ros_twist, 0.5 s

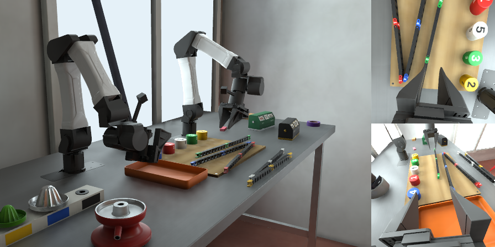R 261 -128 105, 5 93 -36, 99 -1 13, 75. L 285 221 78, 3 -39 -92, -100 0 -3, 32. Camera 1040 -1027 388, -59 78 -20, 80 60 1

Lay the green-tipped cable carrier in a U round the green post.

right_twist: {linear: {x: 0.000, y: 0.000, z: 0.000}, angular: {x: 0.00, y: 0.00, z: 0.00}}
right_gripper: {position: 0.075}
left_twist: {linear: {x: 0.013, y: -0.029, z: -0.034}, angular: {x: 0.49, y: 0.12, z: -0.16}}
left_gripper: {position: 0.029}
